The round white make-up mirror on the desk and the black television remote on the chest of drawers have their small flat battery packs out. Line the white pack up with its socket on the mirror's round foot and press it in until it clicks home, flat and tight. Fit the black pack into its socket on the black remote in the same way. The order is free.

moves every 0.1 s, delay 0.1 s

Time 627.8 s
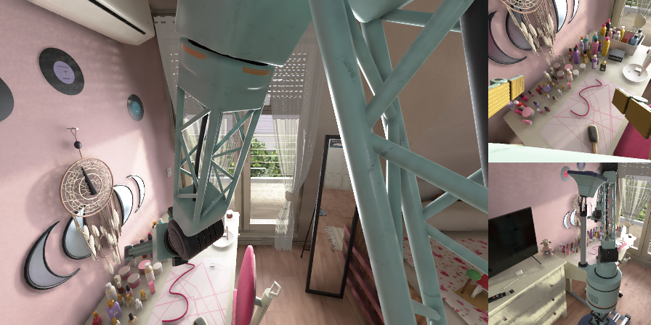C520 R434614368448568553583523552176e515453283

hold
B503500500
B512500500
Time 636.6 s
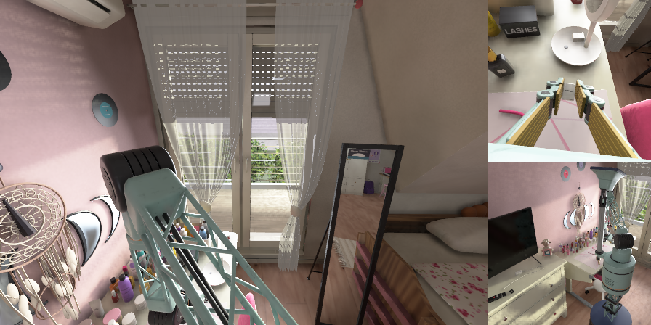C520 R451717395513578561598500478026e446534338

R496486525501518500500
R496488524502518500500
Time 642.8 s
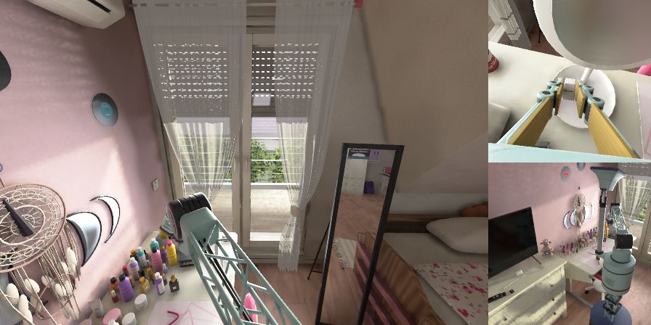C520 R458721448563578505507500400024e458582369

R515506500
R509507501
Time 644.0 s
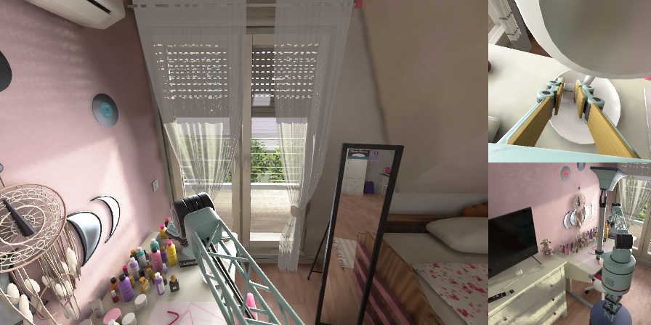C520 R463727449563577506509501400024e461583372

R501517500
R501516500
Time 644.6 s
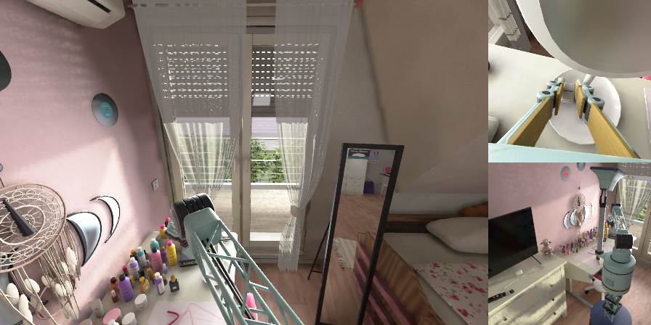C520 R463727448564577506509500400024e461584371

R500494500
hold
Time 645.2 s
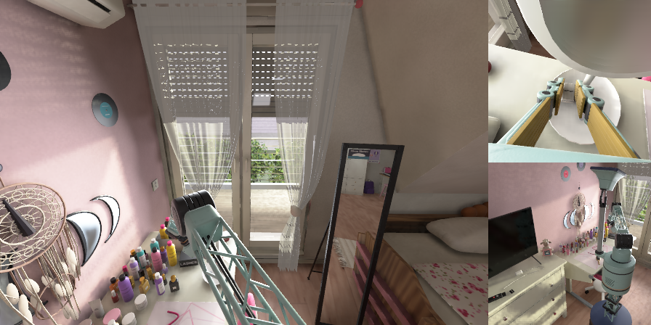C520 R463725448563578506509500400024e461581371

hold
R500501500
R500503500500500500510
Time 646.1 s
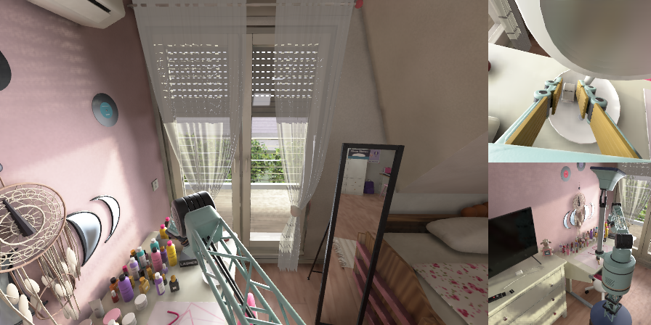C520 R463726448563578506509500400033e461582371

R477475498
R471471498500501500500
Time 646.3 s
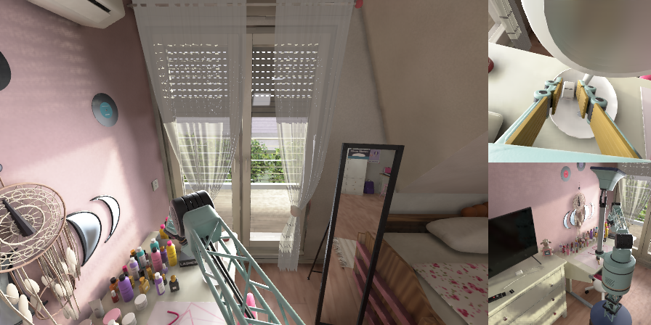C520 R460723448563578506509500400033e460580370

R464467495501506502500
R460464492502511505540
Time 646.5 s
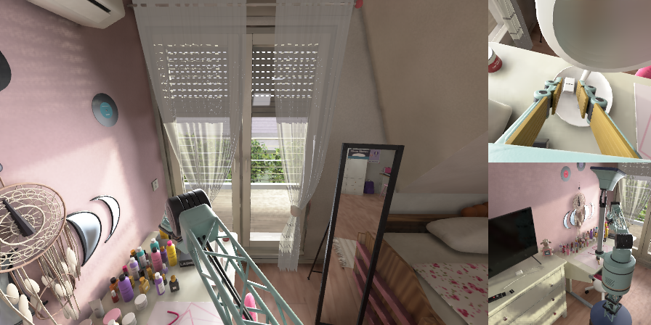C520 R454716448562578506509500400033e458578368

R466459485502516507540
R475456477502520509540
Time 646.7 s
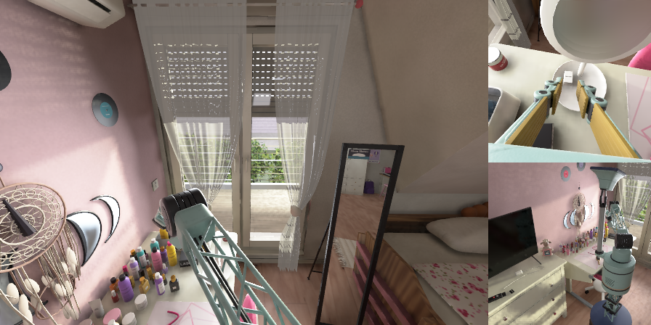C520 R445708446560580503501502400033e456576366

R486456471502522510536
R494458468502523511500
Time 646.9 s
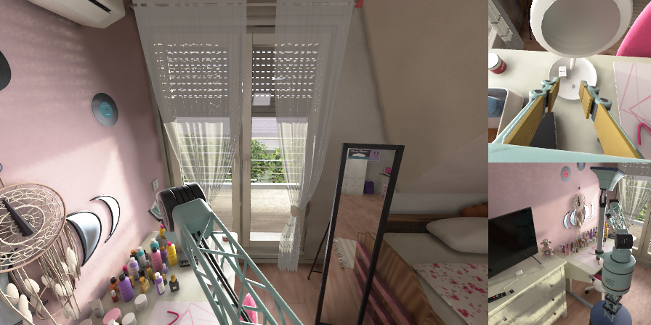C520 R440699441555584497487505401051e456568364

R499462468502524511500
R503463469501524511500
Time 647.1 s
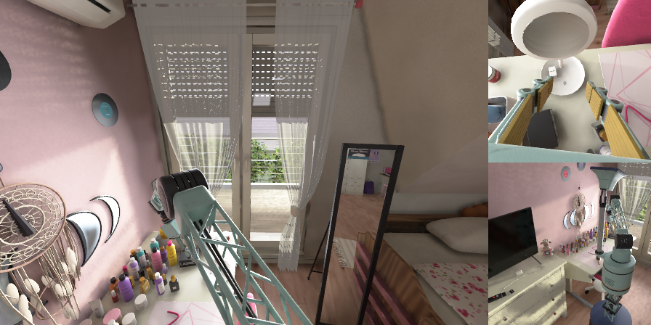C520 R438690434547588491471506404074e460554362

R506466472501524512500
R509467473501524512500
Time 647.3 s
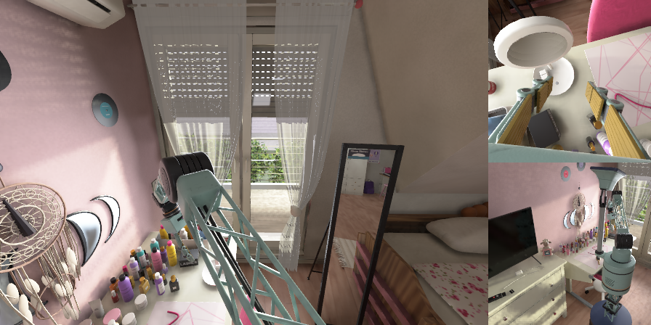C520 R438682428538591487455506411074e465540360

R511467474501524511500
R512467475501524511500
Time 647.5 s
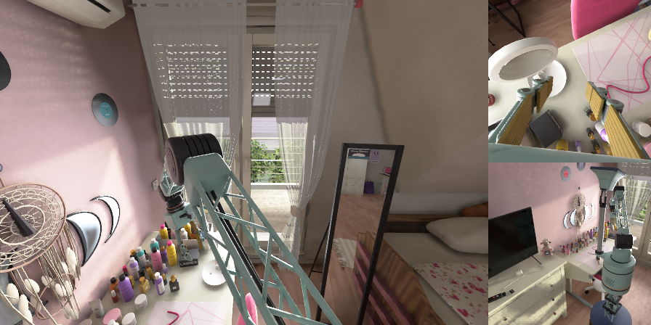C520 R440675422528595484440504420074e472527357

R514468476501523511500
R515468477501523511500
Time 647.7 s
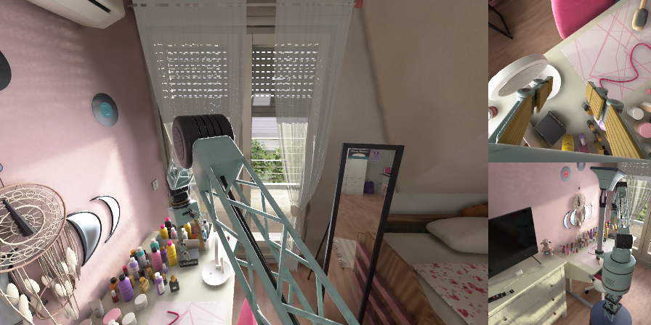C520 R442668416517597482427500432074e480515353

R516468477501523511500
R518468478501523511500
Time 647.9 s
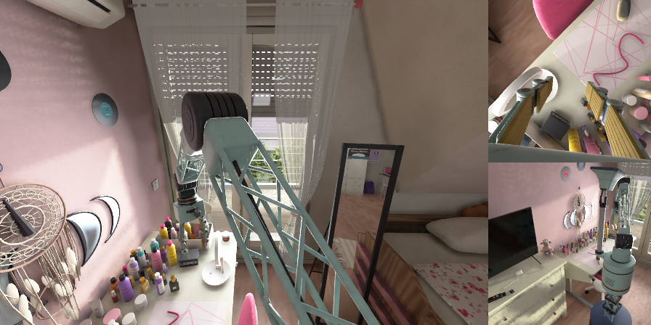C520 R445661411506598483417496445074e488503348

R519468478501523511500
R520468478501523511500
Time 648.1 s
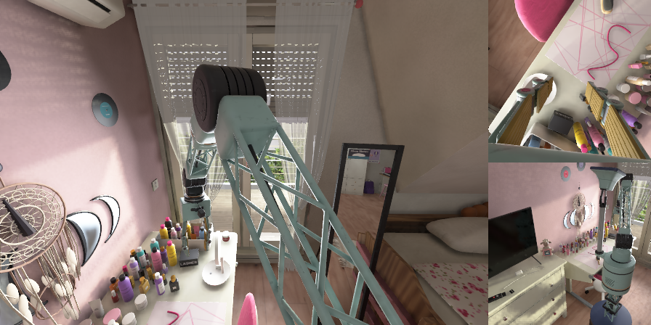C520 R448654406495599485409490459074e496493342

R520468477502523511500
R521466477502522510500
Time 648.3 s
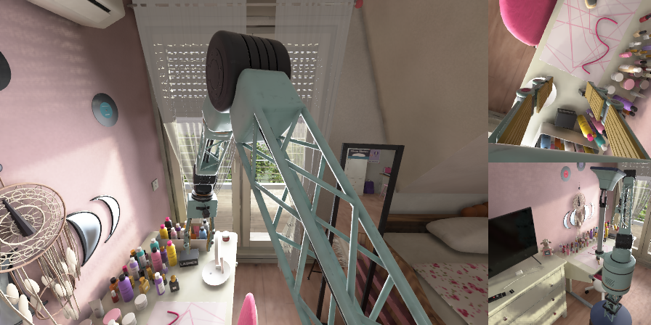C520 R452647402485598489405482475074e505483335

R522464476502522510500
R523463474501522510500
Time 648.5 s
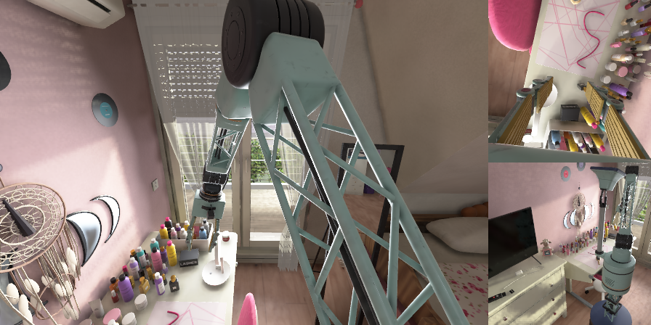C520 R457640397475597495404475491074e513474327

R525461473501521510500
R523462474501519509500
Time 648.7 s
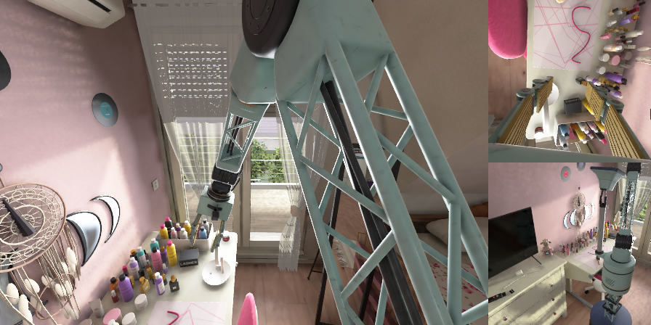C520 R462632391467594502406467507074e521465316

R520467477501515507500
R517472480500511504500
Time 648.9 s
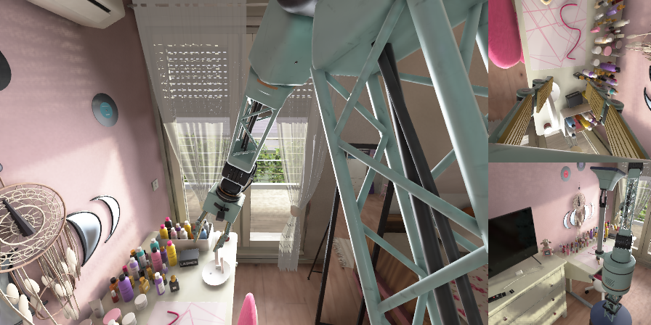C520 R467623386461592510411460521074e529458304

R513479485499507503500
R509486489499504502500
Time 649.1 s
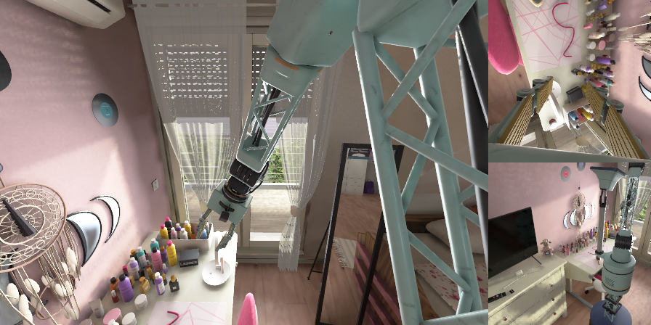C520 R471617381458590515415456528074e534453295

R504493495
R500499499499500499500
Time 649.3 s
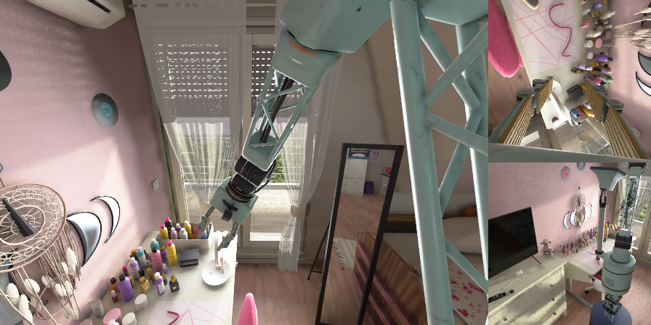C520 R473613378457589517417454532074e536451289

R499501501
hold
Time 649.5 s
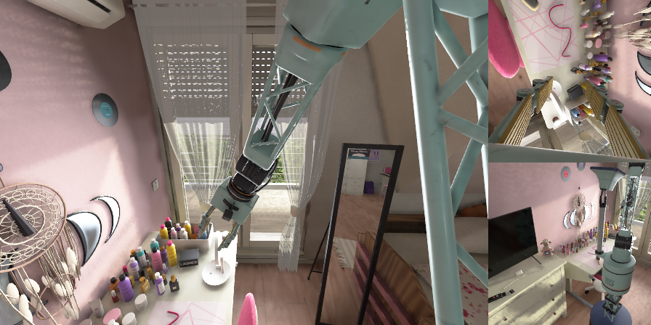C520 R474613378457589517417454532074e537451289

hold
R500500500
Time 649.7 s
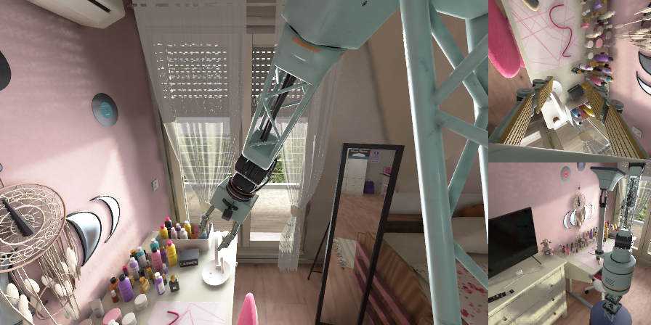C520 R473613378458589516417455532074e537451289

B499500502
B498500507
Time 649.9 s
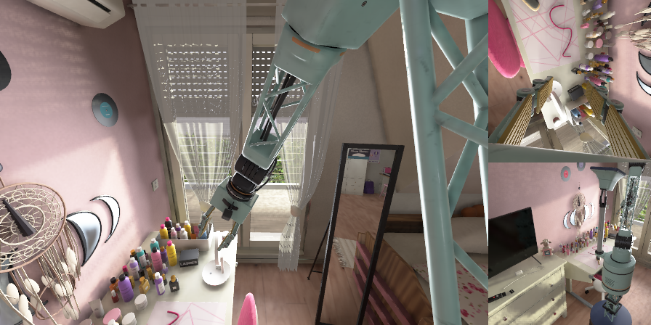C520 R473613378458589516417455532074e537451289

B496500514
B494500521
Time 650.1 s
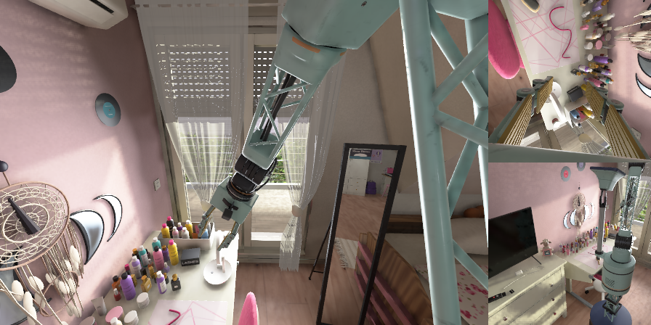C520 R473613378458589516417455532074e537451289

B492500528
B489500536
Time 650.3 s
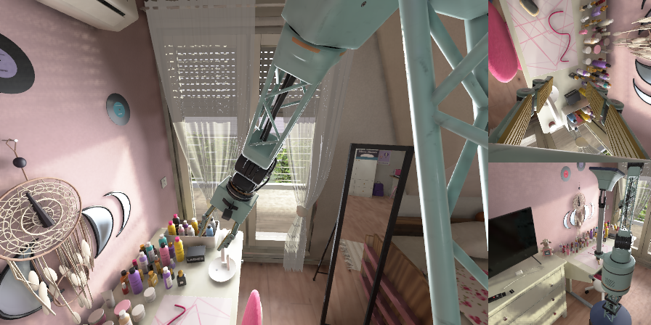C520 R473613378458589516417455532074e537451290

B487501543
B485501549
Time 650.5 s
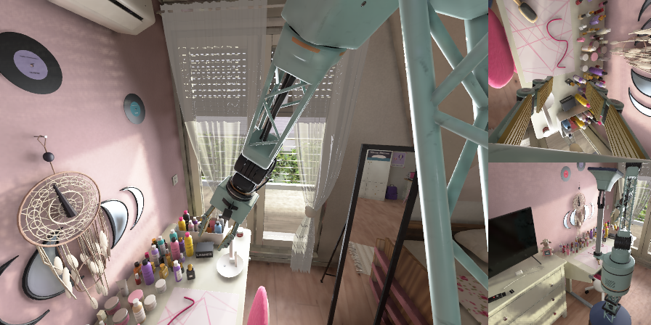C520 R473613378458589516417455532074e538451290

B482502554
B480504559
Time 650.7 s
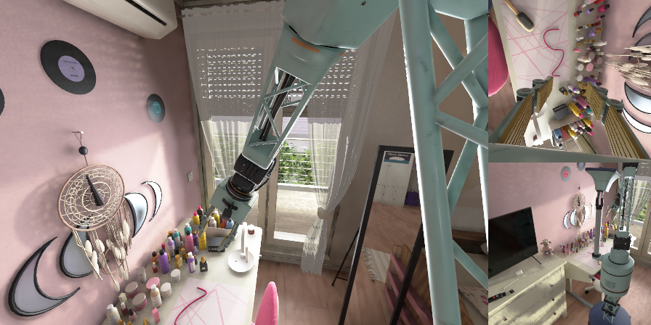C520 R473613378458589516417455532074e538451290

B478504565
B477505570
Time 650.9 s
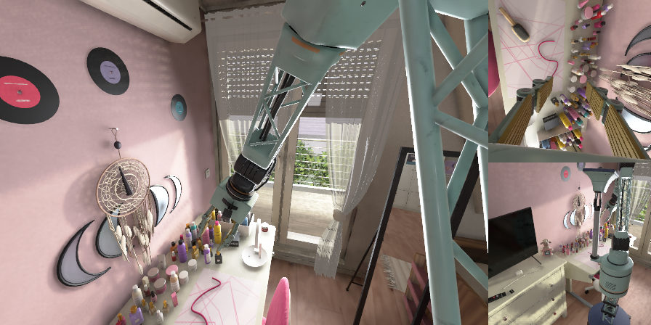C520 R474613378458589516416455532074e539451291

B476508573
B474510576
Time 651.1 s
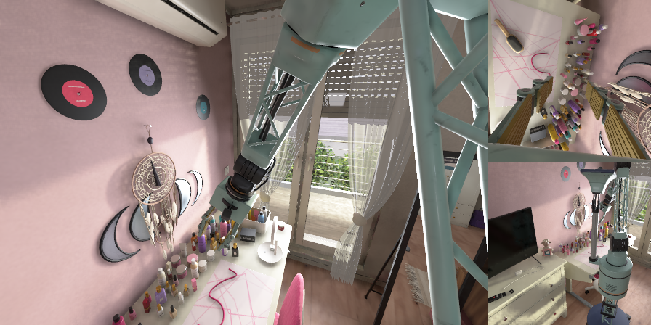C520 R473613378458589516416455532074e538451291

B473511580
B473514582
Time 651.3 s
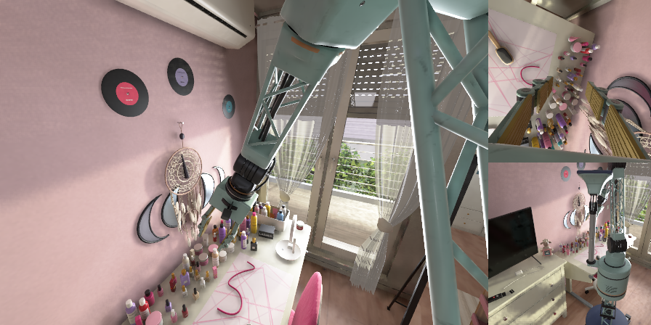C520 R473613378459590516416456532074e539451291

B474516583
B474517584
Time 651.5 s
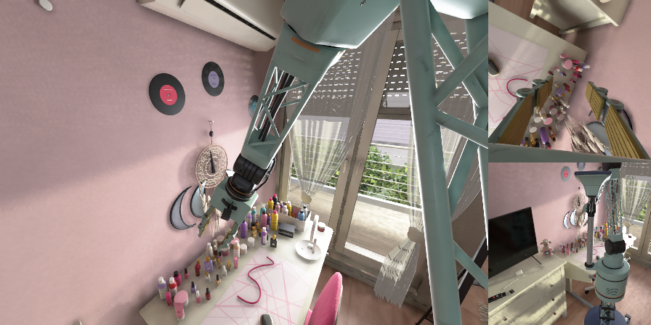C520 R473613378459590517416456532074e539451290

B475519584
B477521583
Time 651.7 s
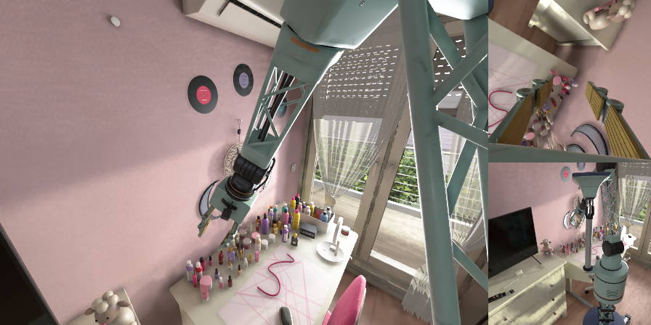C520 R473613378459590516416456532074e539451291

B479521581
B481521580
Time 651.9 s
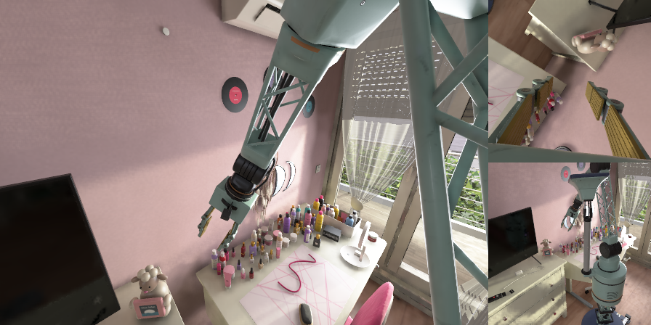C520 R473613378459590517416456532074e540451290

B483522578
B485522574
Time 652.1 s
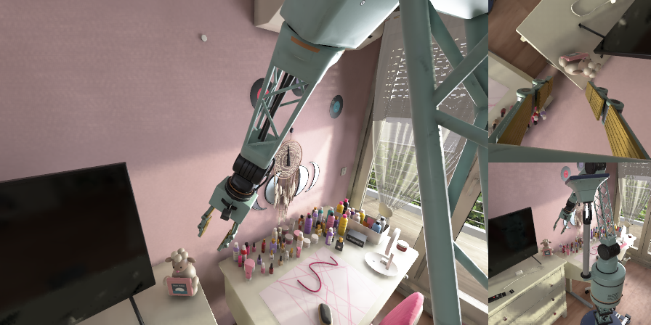C520 R473613378459590517416456532074e539451290

B487521570
B490520566
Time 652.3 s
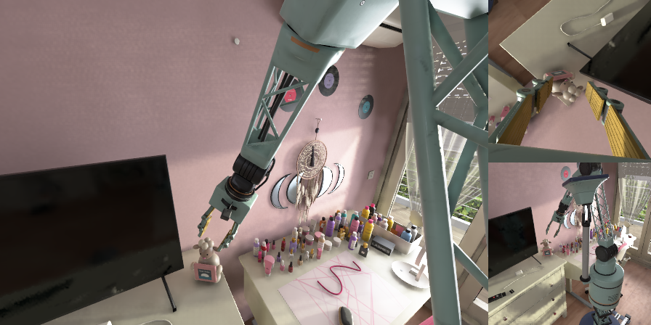C520 R473613378459590517416456532074e539451290

B492518561
B493517557
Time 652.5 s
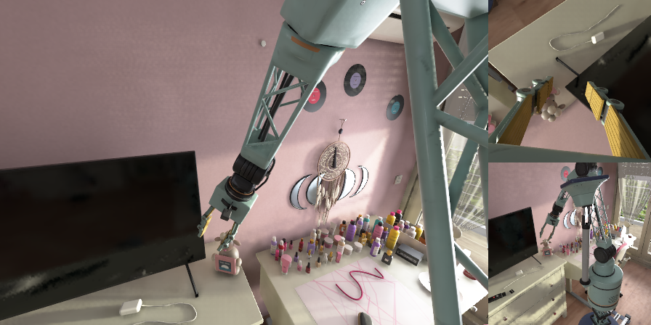C520 R473613378459590517416456532074e539451289

B495515550
B496513544
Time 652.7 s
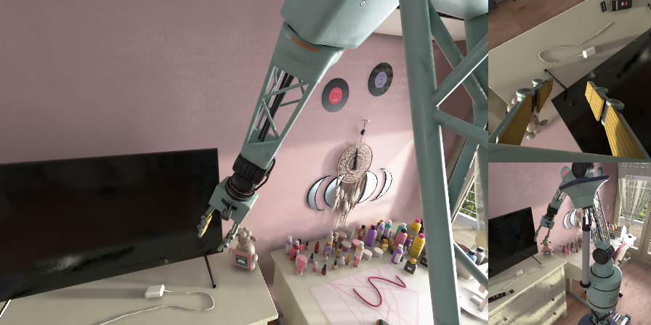C520 R473613378459590517416456532074e538451289

B497511538
B498509531
